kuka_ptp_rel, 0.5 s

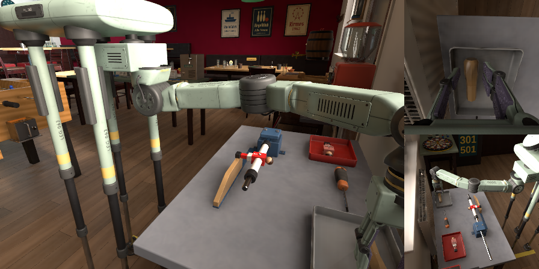R joints -2 98 93 48 83 93 43, 860 -260 833, 1 0 -100, -100 -1 -1, 47. Torso joints 593. Base. Camera 700 -639 1177, -39 85 -36, 91 41 -1

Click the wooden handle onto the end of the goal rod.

PTP_REL {A1 0.01, A2 -1.57, A3 0.71, A4 0.19, A5 0.68, A6 -1.46, A7 -0.09}
GRIP(7.0)
